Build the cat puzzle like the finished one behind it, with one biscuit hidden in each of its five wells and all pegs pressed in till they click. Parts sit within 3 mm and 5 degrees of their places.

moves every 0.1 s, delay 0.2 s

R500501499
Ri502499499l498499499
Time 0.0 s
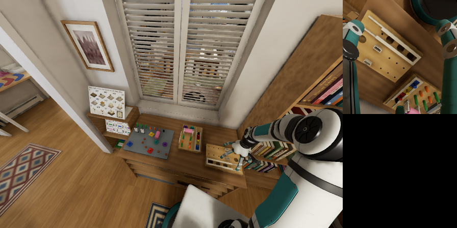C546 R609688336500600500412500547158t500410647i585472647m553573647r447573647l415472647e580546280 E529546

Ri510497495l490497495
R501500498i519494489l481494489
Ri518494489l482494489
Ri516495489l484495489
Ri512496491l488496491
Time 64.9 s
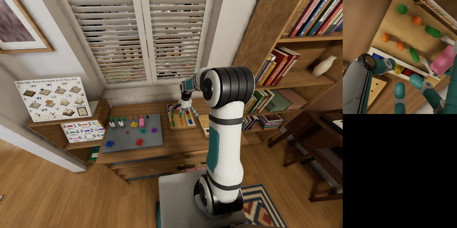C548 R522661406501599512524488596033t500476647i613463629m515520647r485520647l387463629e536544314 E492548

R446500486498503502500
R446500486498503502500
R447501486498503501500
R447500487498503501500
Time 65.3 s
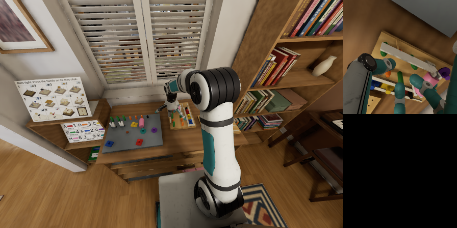C548 R498661400501599510529490595033t500476647i613463629m515520647r485520647l387463629e528545313 E492548

R446500487498503501500
R446500486498503501500
R446501486498503501500
R446501487498503501500
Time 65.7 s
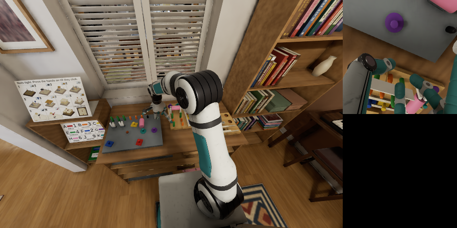C548 R475661394501600507533493594033t500476647i613463629m515520647r485520647l387463629e518548314 E492548

R447502487498503501500
R447503486499503501500
R447506486499503501500
R447509487498503501500
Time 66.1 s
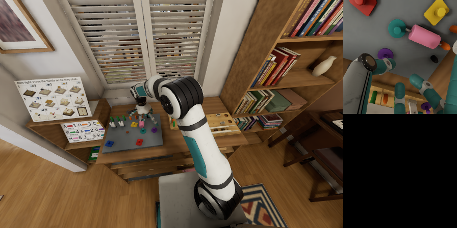C548 R451661388501600504538496593033t500476647i613463629m515520647r485520647l387463629e508553315 E492548

R448514487498503501500
R450519488499502501500
R456527489499502501500
R465534491499502501500
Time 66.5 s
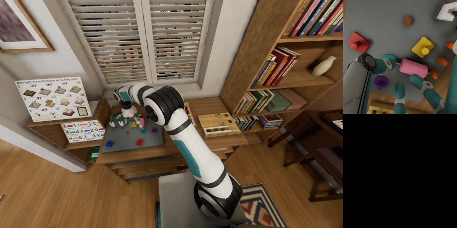C548 R428665382501600502542498591033t500476647i613463629m515520647r485520647l387463629e495563316 E492548

R479532494
R492524497
R499513499
hold
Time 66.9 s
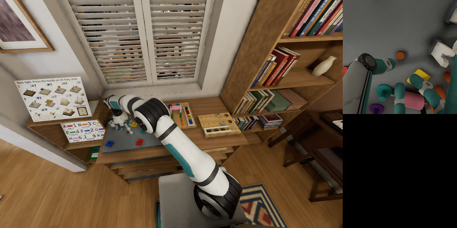C548 R413677379501600500544499590033t500476647i613463629m515520647r485520647l387463629e485577318 E492548

hold
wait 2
R502500499
R503500499
hold
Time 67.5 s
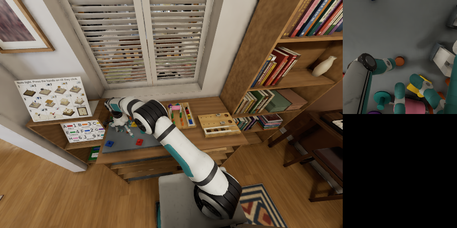C548 R412681378500600500544500590033t500476647i613463629m515520647r485520647l387463629e484579319 E492548

hold
hold
R501505499
R502513500
R502522500
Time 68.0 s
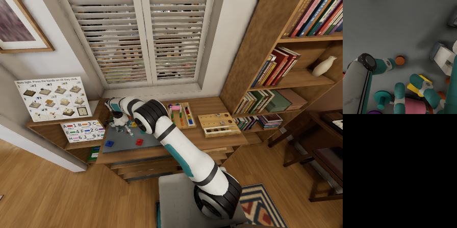C548 R412681378500600500544500590033t500476647i613463629m515520647r485520647l387463629e484578319 E492548

R502527500
R501523499
R501514499
R501506499
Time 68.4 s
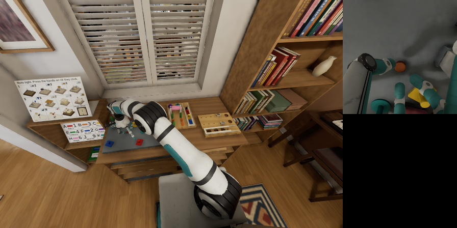C548 R412690379500600500544500590033t500476647i613463629m515520647r485520647l387463629e483582320 E492548

hold
hold
Rt500502500m499499500r501498500
Rt500506500m497496500r503496500
Rt500509500m495493500r505493500
